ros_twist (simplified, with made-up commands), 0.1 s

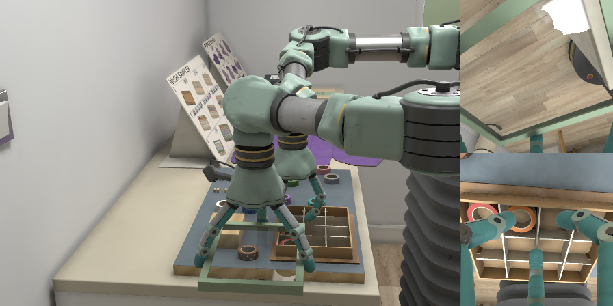R 465 16 74, 0 0 -100, -53 -85 0, 50, tips 0 -33 146, 29 16 146, -29 16 146. L 537 280 134, 0 0 -100, -10 -100 0, 142, tips 0 93 139, 83 -48 138, -82 -48 138. Base. Camera 529 1103 578, 5 -95 -32, -100 -4 -4

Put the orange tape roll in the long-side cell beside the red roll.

right_twist: {linear: {x: -0.027, y: -0.221, z: 0.013}, angular: {x: 0.00, y: 0.00, z: -0.16}}
right_gripper: {position: 0.052}
right_thumb: {thumb_x: 0.000, thumb_y: 0.000, thumb_z: 0.000}
right_index: {index_x: 0.000, index_y: 0.000, index_z: 0.000}
right_middle: {middle_x: 0.000, middle_y: 0.000, middle_z: 0.000}
left_twist: {linear: {x: 0.000, y: 0.000, z: 0.000}, angular: {x: 0.00, y: 0.00, z: 0.00}}
left_gripper: {position: 0.142}
left_thumb: {thumb_x: 0.000, thumb_y: 0.000, thumb_z: 0.000}
left_index: {index_x: 0.000, index_y: 0.000, index_z: 0.000}
left_middle: {middle_x: 0.000, middle_y: 0.000, middle_z: 0.000}
cmd_vel: {linear: {x: 0.000, y: 0.000}, angular: {z: 0.00}}
